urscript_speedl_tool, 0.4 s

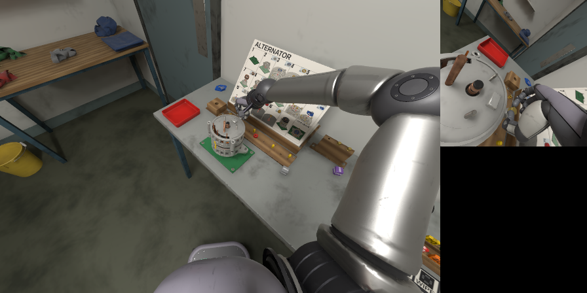R 86 458 479, 1 100 0, -45 1 89, 2, tips 15 30 90, 15 54 90, 6 37 55, -8 34 51. Base. Head -6 54. Camera 612, 0 81 58, 100 0 0

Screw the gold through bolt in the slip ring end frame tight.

speedl(in_tool([-0.005, -0.001, -0.001, -0.01, 0.00, -1.73]), a=5)
rq_move(240)
set_thumb([-0.001, -0.002, 0.000])
set_index([0.000, 0.002, 0.000])
set_middle([0.000, 0.000, 0.000])
set_ring([0.000, 0.000, 0.000])
set_base([0.000, 0.000, 0.000])
set_head([0.00, 0.00])
